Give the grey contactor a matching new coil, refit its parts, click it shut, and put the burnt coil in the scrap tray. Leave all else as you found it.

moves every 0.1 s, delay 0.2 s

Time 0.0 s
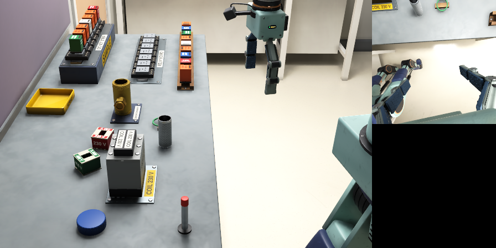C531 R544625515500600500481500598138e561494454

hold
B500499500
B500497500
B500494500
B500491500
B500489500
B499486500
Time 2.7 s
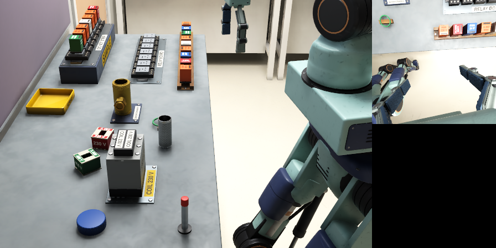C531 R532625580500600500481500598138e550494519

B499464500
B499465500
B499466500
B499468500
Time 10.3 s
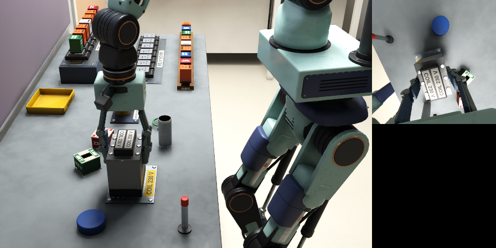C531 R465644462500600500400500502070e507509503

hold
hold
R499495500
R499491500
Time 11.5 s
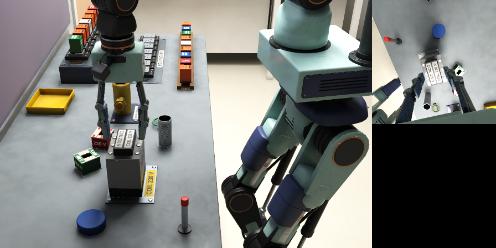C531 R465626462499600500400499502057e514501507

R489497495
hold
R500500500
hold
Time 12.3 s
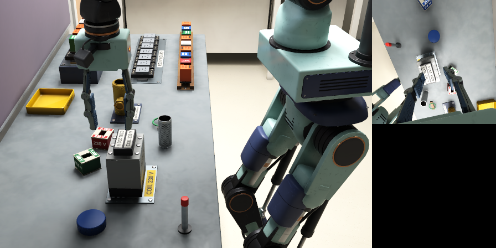C531 R459621460500600500400500502063e513501507

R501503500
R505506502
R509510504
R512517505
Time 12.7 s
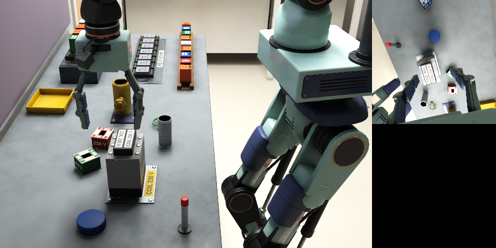C531 R460622460500600500400500502094e513502507

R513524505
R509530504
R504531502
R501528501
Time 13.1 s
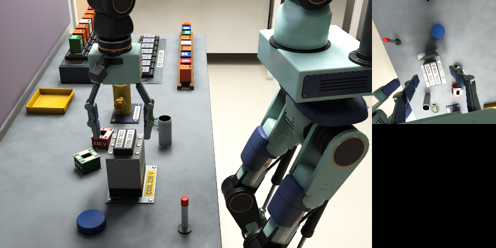C531 R464631462500600500400500502094e513502507

R500522500
R500515499
R500509499
R500504500
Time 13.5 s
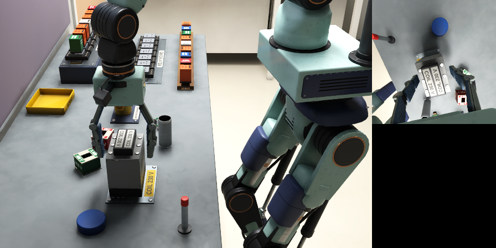C531 R465642462500600500400500502094e508507504

hold
hold
R500500500500500500463
hold
hold
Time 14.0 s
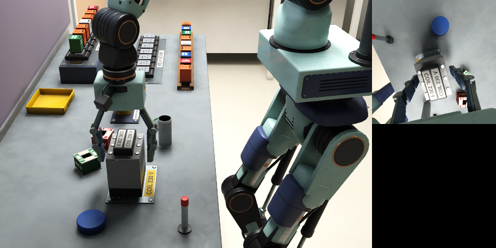C531 R465644462500600500400500502094e507509503

hold
hold
hold
hold
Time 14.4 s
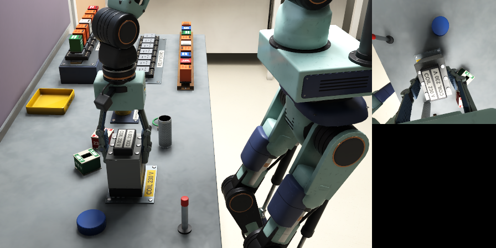C531 R465644462500600500400500502070e507509503

hold
hold
hold
R500496500
R500491500
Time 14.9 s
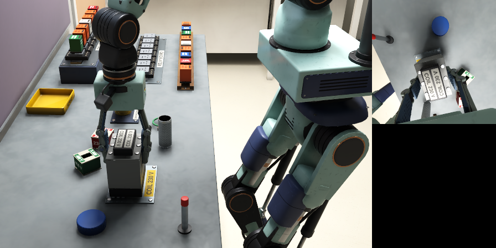C531 R465644462500600500400500502069e507509503

R500487500
R500485500
R500477500
R500470500
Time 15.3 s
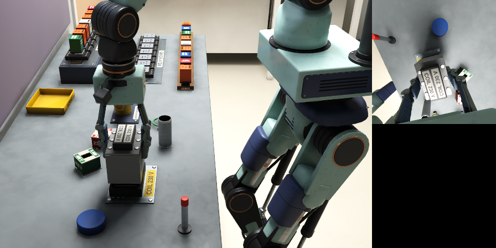C531 R465640462500600500400500502069e509507504

R499465500
R495466498
R481471492
R465480486
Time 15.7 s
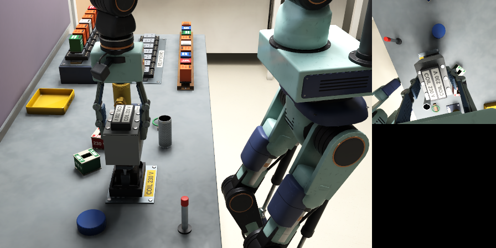C531 R464624462500600500400500502069e515500508

R455491482
R451499481
R454510482
R458521484
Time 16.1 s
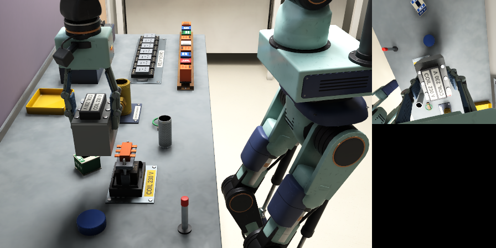C531 R449619456501600501400501502069e509506506

R467534487
R477542491
R487544495
R493540498
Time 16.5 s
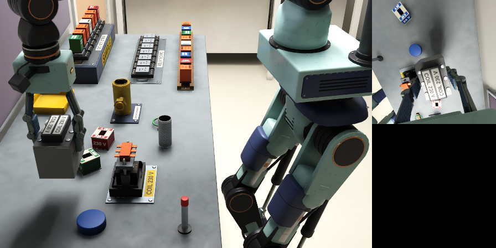C531 R431633449501600501400501502069e495528497

R498533499
R500525499
R501517500
R500510500
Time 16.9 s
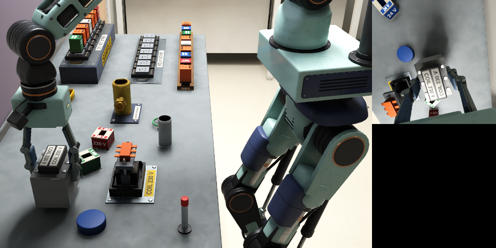C531 R430647449500600500400500502069e492535495

R500504500
R500501500
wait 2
R500501500500500500519
R500500500
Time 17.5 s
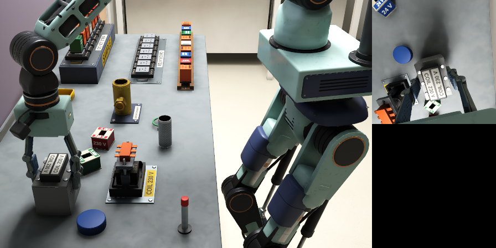C531 R430650449500600500400500502069e491538495

R500499500
R500497500
R500492500
R500485500
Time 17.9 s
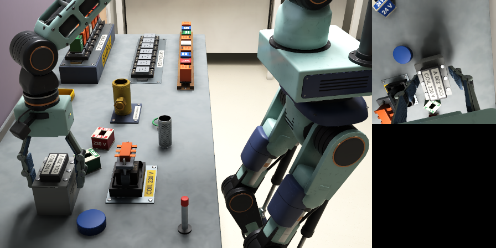C531 R430650449500600500400500502088e491538495

R500474500
R503465501500500500476
R515464506
R528470511
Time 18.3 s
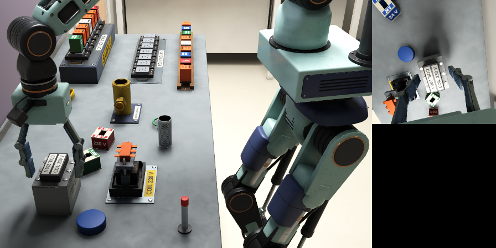C531 R430641449500600500400500502088e493534496

R539480515
R545491518
R547499519
R545503518
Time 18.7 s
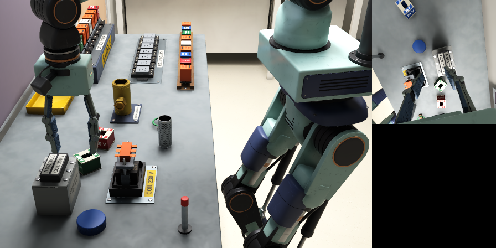C531 R443630454499600500400499502064e501517501

R540509516
R531514512
R518519507
R507520503500499499500
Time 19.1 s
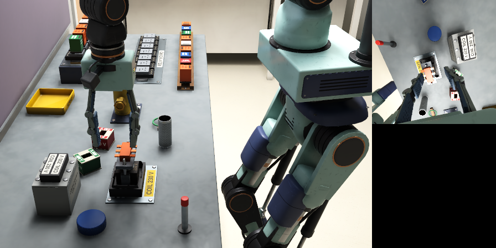C531 R462633461499600500400499502064e510505505

R502516501
R500510500
hold
hold
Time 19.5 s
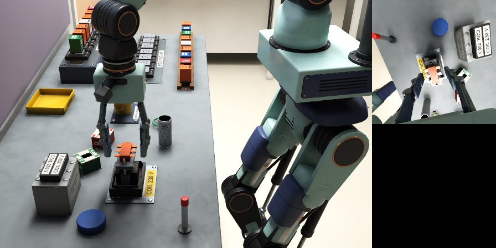C531 R465640462500600500400500501064e509506504

R500500500500500500473
R500500500
hold
hold
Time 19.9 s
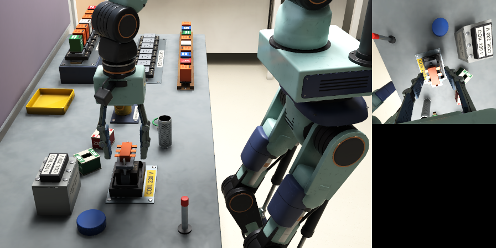C531 R465641462500600500400500501062e508507504

hold
hold
hold
hold
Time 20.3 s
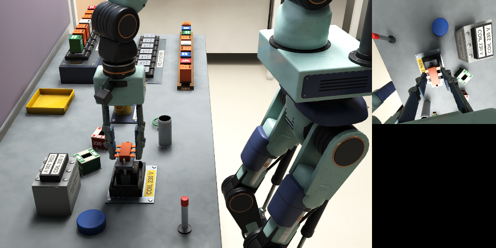C531 R465641462500600500400500501043e508507504

R500493500500500500490
R501484500
R507474501
R515470504
R531477509
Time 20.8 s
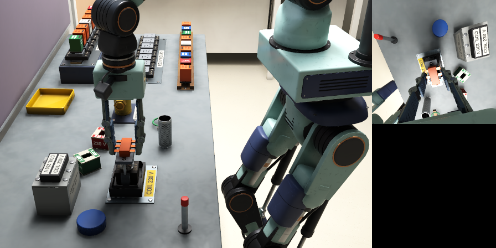C531 R465636462500600500400500501043e510505505

R544489513
R548503513
R546515512
R535530510
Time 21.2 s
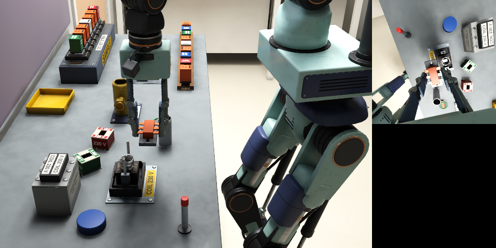C531 R480629466499600499400499501043e521495509

R524541507
R514544504
R507540502
R503532501
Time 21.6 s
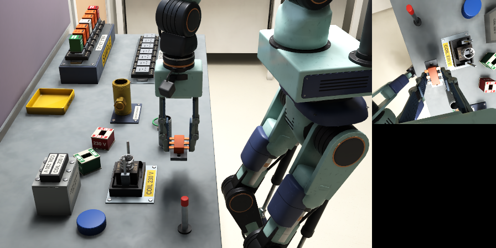C531 R494644470500600500400500501043e522496505

R500524500
R499516500
R500509499
R500504500
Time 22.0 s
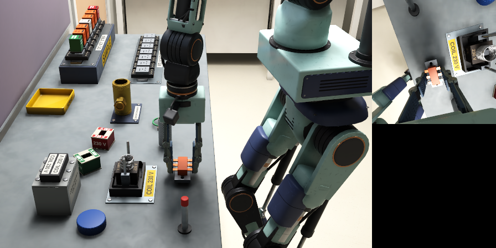C531 R495657470500600500400500501043e515505496

hold
hold
hold
R501500500500500500517
R501499500
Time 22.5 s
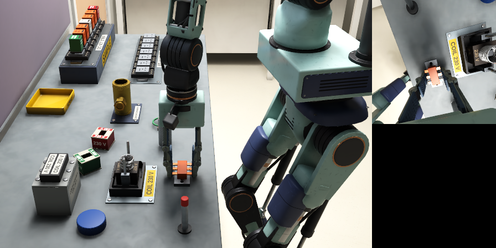C531 R495659470500600500400500501043e514507495

R500498500
R500497500
R500492500
R500484500
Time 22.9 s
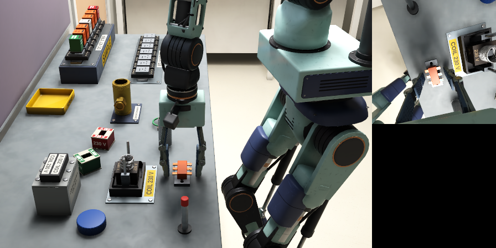C531 R495659470500600500400500501060e514506495

R498470500
R495458499500500500494
R488453497
R479456494
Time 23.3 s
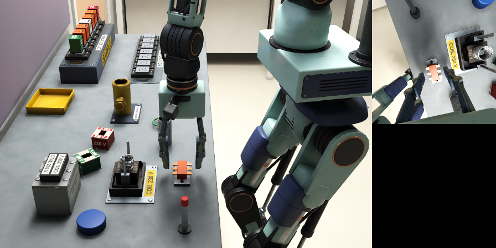C531 R495651470500600500400500501060e517501500

R467467490
R457479487
R451494487
R452507488
